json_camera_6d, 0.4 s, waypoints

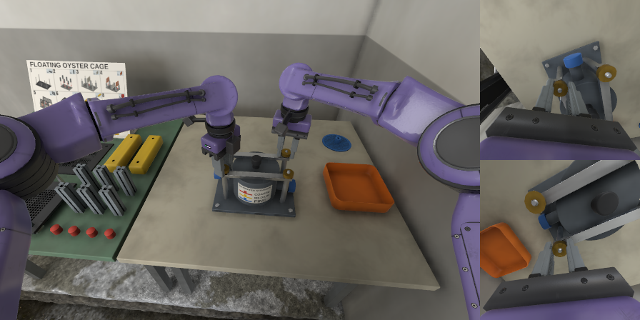R 138 -24 639, 0 74 67, -95 -22 24, 27. L -44 22 589, 1 74 68, 58 -56 60, 27. Base. Camera 557, 0 -74 -67
{"right": {"position": [0.138, -0.024, 0.639], "rotation": [-0.322, 0.639, -0.698, -0.947, -0.215, 0.240], "gripper": 0.027}, "left": {"position": [-0.044, 0.022, 0.589], "rotation": [-0.817, -0.388, 0.427, 0.577, -0.556, 0.598], "gripper": 0.027}, "base": [0.000, 0.000, 0.000]}

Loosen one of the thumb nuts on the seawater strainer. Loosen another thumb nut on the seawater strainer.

{"right": {"position": [0.138, -0.026, 0.640], "rotation": [0.740, 0.453, -0.496, -0.672, 0.502, -0.544], "gripper": 0.000}, "left": {"position": [-0.043, 0.022, 0.589], "rotation": [-0.862, 0.343, -0.373, -0.506, -0.580, 0.638], "gripper": 0.000}, "base": [0.000, 0.000, 0.000]}
